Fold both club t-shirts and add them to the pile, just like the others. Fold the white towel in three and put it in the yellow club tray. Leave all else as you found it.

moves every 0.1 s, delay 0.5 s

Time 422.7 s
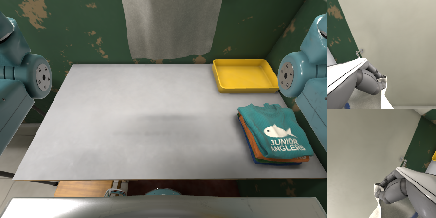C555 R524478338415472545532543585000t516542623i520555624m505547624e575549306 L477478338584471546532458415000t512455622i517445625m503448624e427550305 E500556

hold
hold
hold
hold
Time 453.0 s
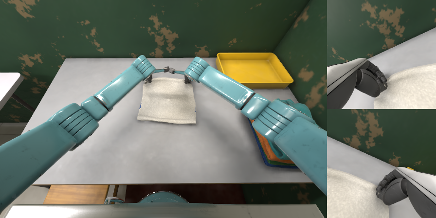C555 R529629379486598512539494592000t516545620i521555623m505555622e573578293 L482629381513598513539507408000t516457621i521444623m504444623e444581292 E500556

Rt502516492i499487494m500497499 Lm500504499
Ri499486494m500497499
Lt502482492i499514494m500505499
Li499515494
Rt503516493m500497500
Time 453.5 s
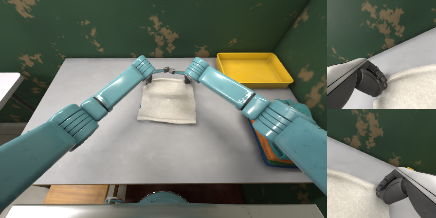C555 R529629378485598513538494592000t516546621i521554624m505553622e573578293 L482629381514598513539506408000t516457621i521444624m504446622e444581291 E500556

Lt502481491m501505498
hold
Rt503516492i499486494m500496499
Rt503517492i499485494
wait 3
Rm500496499
hold
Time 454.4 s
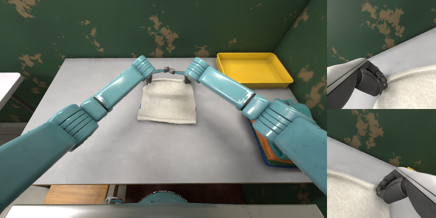C555 R529629378485598512538494592000t515547621i522554624m504551622e573578293 L482629381514598513539507408000t516457622i521445624m505447623e443581291 E500556

R499505500499501497500t503516492 L502504499
R499504500499500497500 L502503499499500502500
R499502499499499497500 L502502499499502502500
R499500499499497496500 L502499499499504502500
R499497500500496497500 L501497499499505501500m500505498
R499495500500496498500m501497499 L501494500500505501500i499515493
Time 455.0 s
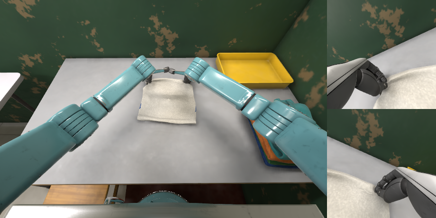C555 R529629378485598512538494592000t515549621i524552624m504550622e573578293 L482629381514598513539507408000t516457622i521445624m505447623e443581291 E500556

R499492500500496498500t502509496i496490496m501499500 L500492500500504501500
R500491498500496499500t502510496i496489496m501498500 L500491498500504500500t502480491
R500490497500496499500t502513494i496487494m500497499 L500490497500505500500
R500493497500497500500t503516492i496484493m500496498 L500493497m500505498
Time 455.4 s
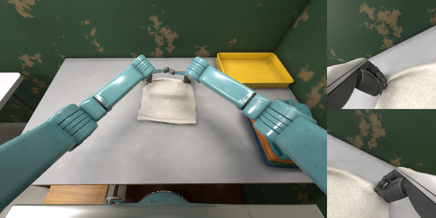C556 R529629378487599511533494594000t515550620i524552624m504550622e574578293 L483628380513599511534506406000t516457622i521445624m505447623e442581291 E500556

Rm500496498 Li499516494
R501500500t504516492i498483492
R500500500t504515492i502482492 L500500500i499516493
Rt503508496i504487495m500499500 Lt502480491i498516493m500505498
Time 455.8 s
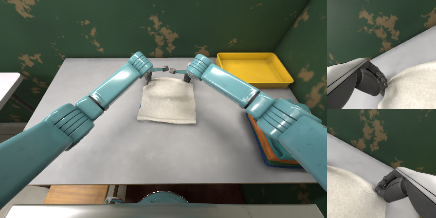C556 R529626377488599510528493596000t515550621i523553625m505550623e576577293 L483625379513599511529506404000t516457622i521445624m505448623e441581291 E500556

Rt502500499i504493498m500502501
Rt501492501i502499500m499504502 Lt501479490
Li499517492m501505498
Rt500493501i500501500m499504502
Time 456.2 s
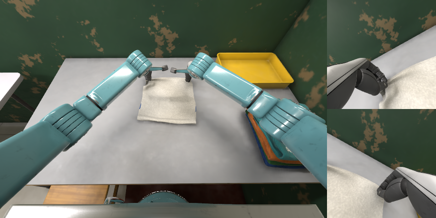C556 R528624377488599510526493596000t514549621i517556626m504549623e577576293 L483624379513599510527506404000t517456622i522445625m504449623e439581291 E500556

R501500501500498499500t500493501i500502500m500504501
R501500502499497498500t500489502i500507501m500508501 Li496513494
R502500503498496498500t500489502i500508501m501509501 Lm500506497
R502500502498495498500i500507500
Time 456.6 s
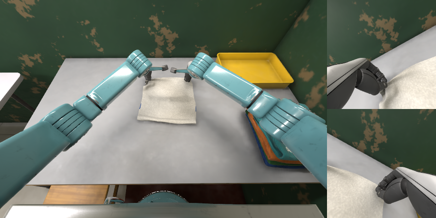C555 R528624377488599510526493596000t515547621i522555626m503551624e577576293 L483623379513599510527506404000t516456622i521445625m504449623e439581291 E500556

R502500502498494497500t500491501i500508500m501508500 Li498515493
R501500502498494497500t500496500i500504499m500504499
R501500502498494498500t500492500i500508499m500508499 Lt503483492
R501501501498494498500t501497501i500503500m500503500
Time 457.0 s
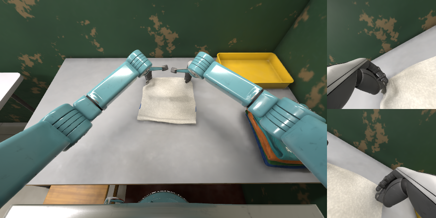C555 R529624377489599509523494597007t514536623i521559626m503558626e577576293 L483623379513599510527506404000t516453621i523448624m505449624e439581291 E500556

R501501501498494497500t501493501i500507500m500507500
R500501501498494497500t501493501i500507500m500507500 Lt503483492
R500501501499494497500t500494500 Lm501507497
R500502500499495498500
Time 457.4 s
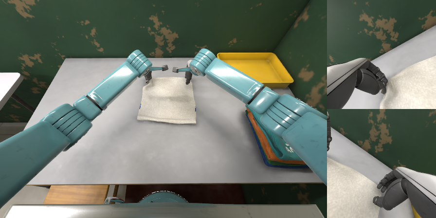C555 R530624378492600505514496599024t514527624i521566626m504566625e577574294 L483624379513599510527506404000t515452621i523448624m504449624e439581291 E500556

R500503500498495498500
R500503500498495498500
R500503500499496498500
hold
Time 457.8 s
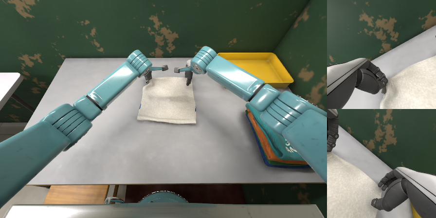C555 R530625378496600502505498600040t515520625i521574626m504574625e576573295 L483624379513599510527506404000t515452621i523448624m504448624e439581291 E500556

hold
hold
R500502500
R500506500
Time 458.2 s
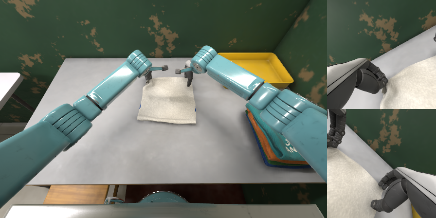C556 R530626378499600500498500600044t515518624i521577625m504576625e576572296 L483624379513599510527506404000t515451621i523448624m505448625e439581291 E500556

R500509500
R500510500
R500509500
R500508499
hold
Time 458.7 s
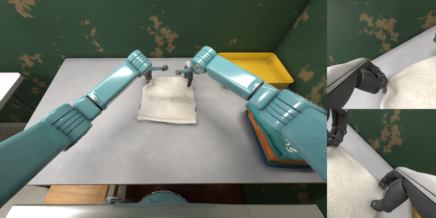C555 R530627378500600499497501600044t515518624i521577625m504576625e576572296 L483624379513599510527506404000t515451621i523448624m505448625e439581291 E500556

hold
R501507499
Rm501501501
R501506499t501501500
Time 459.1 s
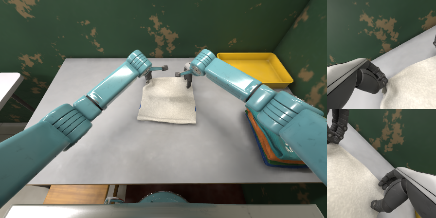C555 R530629379500600500497500600044t515517624i521576625m504576625e575573296 L483623379513599510527507404000t515451621i523448624m505448625e439581292 E500556

hold
Rt501503500i500499500m500500501
Rt501507500i500496500m500499500
R501506498t501511498i500494499m500497499
Ri500494499
Rt501510498i500494499m500496499
Rt500505500
R501505498t500506499i500495499m500497500
Rt500504500i500496500m500497501
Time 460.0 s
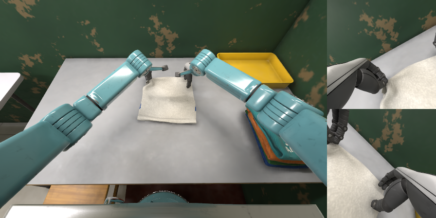C555 R530629379500600500497500600040t515520624i521574625m504575625e575573296 L483623379513599510527506404000t515451621i523448624m505448625e439581291 E500556

R501505498t500504499i500496500m500497500
R501505498t500502500m500498501
R502505497t500503500i500497500m500498501
Rt500501500i500499500
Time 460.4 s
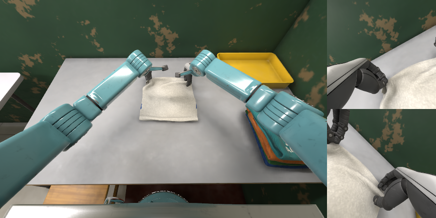C555 R530629379499600500497500600025t516530623i521568624m504571624e575573296 L483623379513599510527506404000t515451621i523448624m505448625e439581291 E500556

R501506498t500503500i500497500m500497500
R501506498t500502500i500498500
R501506497t500504499i500497500m500498500
Rm500498501
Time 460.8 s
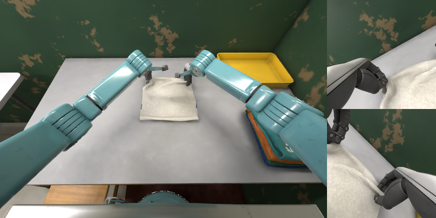C555 R530629378499600500497500600017t516534622i521564624m504567624e575573295 L483623379513599510527506404000t515451621i523448624m505448625e439581291 E500556

Rt500505499i500497500m500498501
R501506497
Rt501508498i499495499m500497500
Ri499495499m500497500
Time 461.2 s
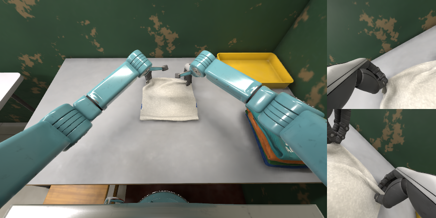C555 R530629378500600500497500600011t516536622i521561624m504564624e575574295 L483623379513599510527506404000t515451621i523448624m505448625e439581291 E500556

Rt501507498i500494499m500497500
R502506497
Rt501510496i500492497m500497499
R501507497m500496499
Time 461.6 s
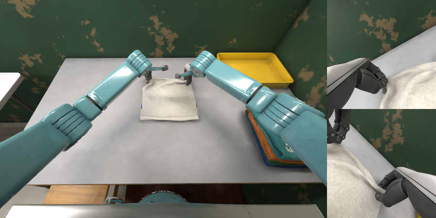C555 R530629377500600501497499600004t516541621i521558623m505561623e576574295 L483623379513599510527506404000t515451621i523448624m505448625e439581291 E500556

R501507497498500499500t501513495i499490497m500495499
R501506497t501514495
Rt502517493i499488495m500495498
Rt502518492i499486494m500494498
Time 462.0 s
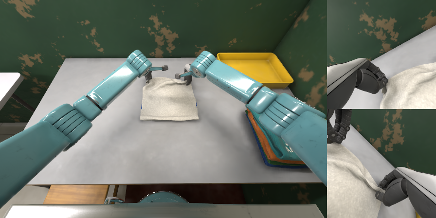C555 R530629377499600501497499600001t516542621i521557624m504558624e576574295 L483623379513599510527506404000t515451621i523448624m505448625e439581291 E500556

Rt502519492
hold
hold
Ri500485494
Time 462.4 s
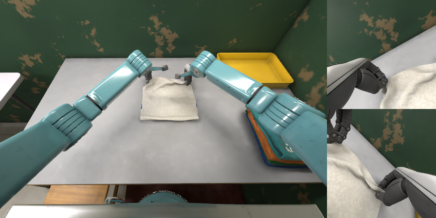C555 R530629377500600500497500600000t516542622i521557624m504556624e576574295 L483623379513599510527506404000t515451621i523448624m505448625e439581291 E500556

Rt502519491m500494497
R502506498
R501506498
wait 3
Re503494503
Re505488506
R501506499499500500500e505487506
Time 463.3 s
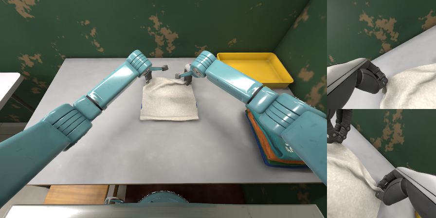C555 R530629377500600500497500600000t516543622i522556624m504556624e576574295 L483623379513599510527506404000t515451621i523448624m505448625e439581291 E500556

Re503492503
hold
hold
R501505498 L500499500
R501504498 L500497499
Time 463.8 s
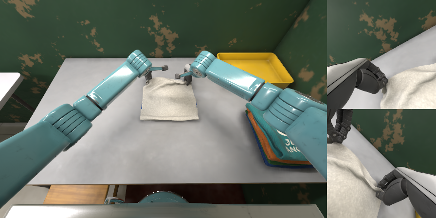C555 R530629377500600500497500600000t515543622i523556624m504556624e577571296 L483623379513599510527506404000t515451621i523448624m505448625e439581291 E500556

R501501497500500500500 L500495498501501500500
R501498496 L500492497
R501495495501499500500i497485494 L500489495501501501500
R500492495502499500500 L500486493501501501500
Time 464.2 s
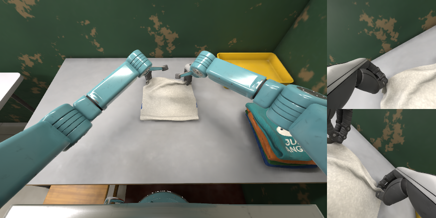C555 R530629377500600500497500600000t515543622i523556624m504556624e578569297 L483623379513599510527506404000t515451621i523448624m505448625e439581291 E500556

R500490494502500500500 L500485490502502501500
R501489493503500500500m501494498 L500485489503502501500m500507496
R500490492503499501500t504520492 L500486488503502501500i497515493
R501491491503499501500 L500487487502503501500
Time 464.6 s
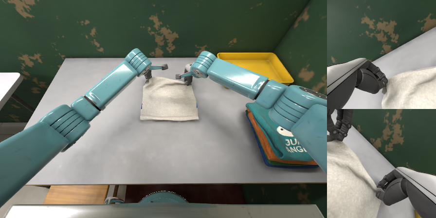C556 R530628375500600500497500600000t515543622i523556624m503556624e580569297 L483620378513599511526508404000t515451621i523448624m505448625e438581291 E500556

R500491490504499501500t504520491i500484493m501493497 L500489486502503501500
R500491490504499501500 L500490485503503501500i495507497
R500494492503499500500t504520490 L501492487503502501500
R500498496i499483493 Lt503487493i495508496
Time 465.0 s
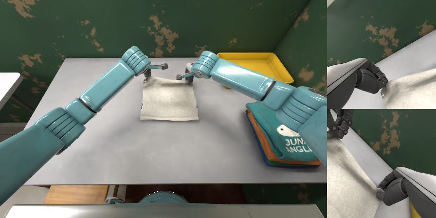C555 R530624373499600505496495600000t514543622i520556624m504555624e584568295 L483614374512598515523512403000t514451621i523448624m504450624e434583289 E500556

L500500499i497511495m501506497
Li499511494m501507497
L500500500t505490495i501508496m501506497
Lt504497498i502502499m500503499
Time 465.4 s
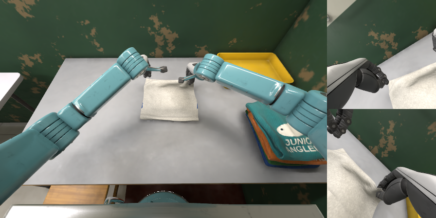C555 R530620369498599510494490599000t514543622i521556625m505556624e589569293 L483609368511598519519516403000t515447620i523453623m504450624e430585287 E500556

Lt502506501i502496502m500500501
Lt500510502i501494503m500499502
Li502494503
Lt499509502m500498502
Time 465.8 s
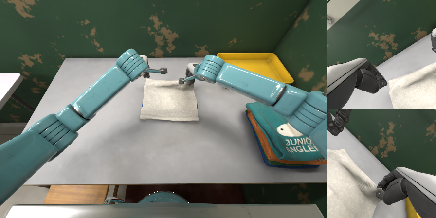C556 R530620368498599511494489599000t514543622i522555625m505556624e590569292 L483609367511598519519517403000t512449620i519454623m504448624e429585286 E500556

hold
hold
L500501502500501500500t498509502i502494503m499496502
L500502504499502501500t498511502i503492503m499494502
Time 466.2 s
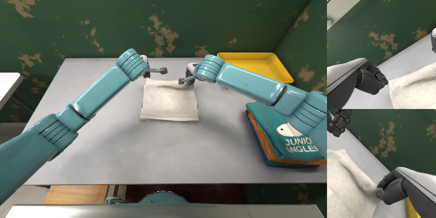C555 R530620368498599511494489599000t514543622i522555625m505556624e590569293 L483608367511598519519517403000t513450619i522452624m503449624e429585286 E500556

L500503507497503502500t497517502i503487503m499490502
L501505510496504503500t499511502i501493502
L501507510496504503500t500512502i499492500m501490500
L500508510496505502500t502504502i499496500m501496500
L501509509496505502500t502507502i499491500m501493500
L501509508497504503500t502501501i498498499m500499500
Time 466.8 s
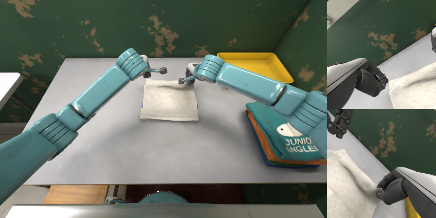C555 R530620368498599511494489599000t514543622i522555625m505556624e590569293 L483609368510598518517516403000t513456620i524446627m503448626e429585287 E500556

L501510506497505503500t501505501i498494499m500494500
L500511505496505502500t501508500i498492498m500491499
L501512505496504502500
L501514505497504502500
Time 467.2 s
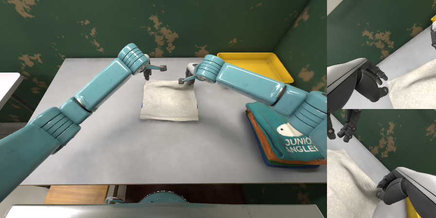C555 R530620368498599511494489599000t514543622i522555625m505556624e590569293 L483612371507599511510511401018t512470622i525438628m503437626e432582290 E500556

L501516504497504502500t501502501i499499500m501499500
L501516503497503502500i499500500
L501513502498503502500
L500509501
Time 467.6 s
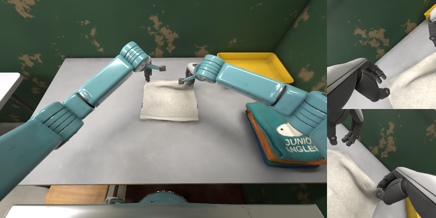C555 R530620368498599511494489599000t514543622i522555625m505556624e590569293 L483616374504600506503505400028t514475624i522431627m503431626e434580292 E500556

L500505500
hold
L500500500
hold
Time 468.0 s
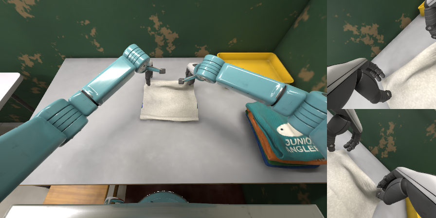C555 R530620368498599511494489599000t514543622i522555625m505556624e590569293 L484623376501600500497500400039t515480624i521427626m504427625e438578293 E500556

hold
hold
hold
hold
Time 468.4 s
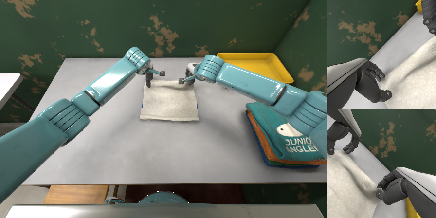C555 R530620368498599511494489599000t514543622i522555625m505556624e590569293 L484625376500600500496500400038t515480625i521427626m504427625e438578293 E500556

L500501500
L500504500
L500508499
L500510499
L500511499
L500508499
L500508498i500499500m500499500
L500507499
L500506498m500498501
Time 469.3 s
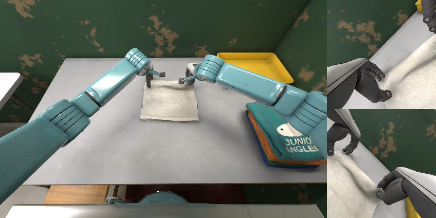C555 R530620368498599511494489599000t514543622i522555625m505556624e590569293 L484627376500600500496500400038t515480625i521427626m504427625e438579293 E500556

hold
L500505499498500500500i501498500
hold
L500505498t500499500i501499500
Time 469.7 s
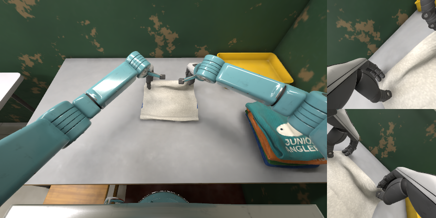C555 R530620368498599511494489599000t514543622i522555625m505556624e590569293 L484629376500600501496501400037t515480625i521428625m504428625e439580292 E500556

Lt500495499i500503500m500500501
L499505497t501490499i500506500m500502500
Lt501485497i499510498m500504499
L499505497t502482495i499513497m500507498
L499505497t501487496m500506499
L499504497t500493498i500505499
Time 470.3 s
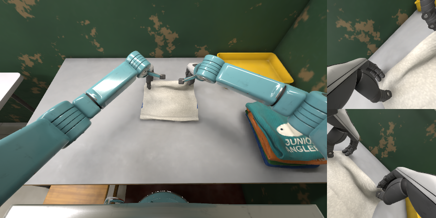C555 R530620368498599511494489599000t514543622i522555625m505556624e590569293 L484628376500600501496501400038t515480625i521427625m504427625e439580292 E500556

L499504497t499499501
L499504497t499501501i500500501m500501501
L499504497
L499505497t500501501
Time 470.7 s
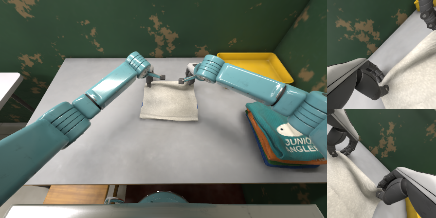C555 R530620368498599511494489599000t514543622i522555625m505556624e590569293 L484629375500600500496500400012t517463621i520438623m504433623e438580292 E500556

L499505497m500501501
L499505497t500499500i500502500
L499505497t500496499i500503500m500502501
L499506497t501494498i500505499m500502500
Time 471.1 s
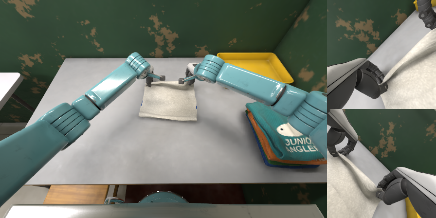C555 R530620368498599511494489599000t514543622i522555625m505556624e590569293 L484629374500600500495500400007t516461621i520441623m504436623e438580292 E500556

L499506496t501493498i500505499m500503500
Lt501491497i500506498m500503500
L498505497t501491497i500506498m500503500
L498505497t502488495i500508497m500503499
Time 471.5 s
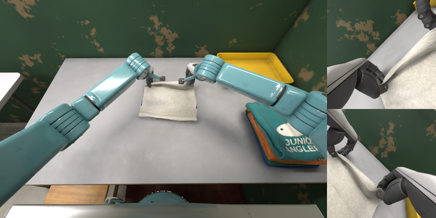C555 R530620368498599511494489599000t514543622i522555625m505556624e590569293 L484629374500600500495500400006t516461622i520442623m504438623e437581291 E500556

L498505496t502487495i500510497m500504499
Lt502486494i499511496m500504499
L499506497t502484493i499512495m500504499
Lt502483493i499513495m500504499
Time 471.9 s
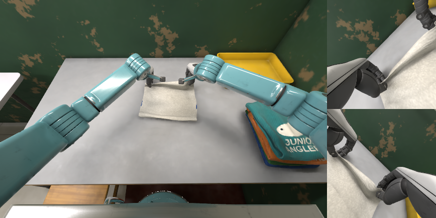C555 R530620368498599511494489599000t514543622i522555625m505556624e590569293 L484629373500600500495500400001t516458621i521444623m504441623e437581291 E500556

Lm500504499
hold
L499506498t502482492i499514495m500505499
hold
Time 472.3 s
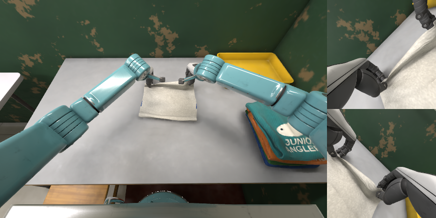C555 R530620368498599511494489599000t514543622i522555625m505556624e590569293 L484629373501600500496500400000t516458621i521444623m504444623e437582291 E500556

L499505498i499515494
Lt502481492m500505498
hold
Li499515494
Li499516494m501505498
hold
Lt503480491m501506498
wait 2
Li500517493
hold
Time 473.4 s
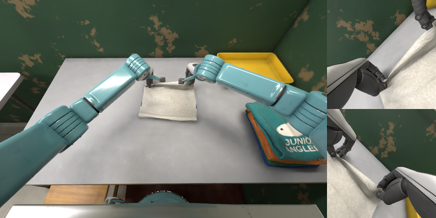C555 R530620368498599511494489599000t514543622i522555625m505556624e590569293 L484629372501600500496500400000t515458622i520444624m504445623e436582291 E500556

hold
Lt503479490
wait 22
R500499499501500500500 L499504498500500501500
R500498498 L499502497
R500496497502499501500 L498499497502500500500
R500495496502499501500 L499496497503500500500
R500496494502499501500 L499493496503500500500m500506497
R500497494503499500500 L500493496504500500500
R500497494503499500500 L500493495504500501500
R500497494502499501500 L500493495504500501500t503478490
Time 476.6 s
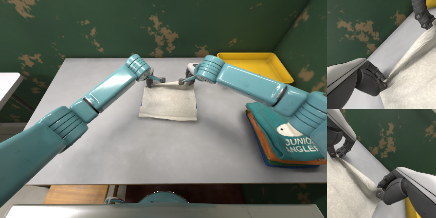C555 R530619368498599511494488599000t514543622i522555625m505556624e591569292 L484628372500600501495501400000t515458622i520444625m505446624e436582290 E500556

R501497493502499501500 L500493494504500500500
R500498493502499501500 L500494492503500500500
R500498494502499500500 L500496493503500500500
R500499496 L500497495502500500500
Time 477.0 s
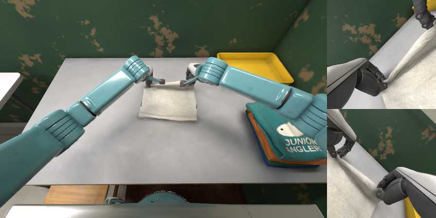C555 R530617366497599515492485599000t514543622i522555625m505556624e593570291 L483626370500600506495506400000t515458622i520444625m505446624e433584288 E500556

R500500497501500500500 Lt502485494i500513495m500503499
Lt501498499i501503498m500498500
Lt500509501i501495500m499492501
Lt499511501i500493500m499492501
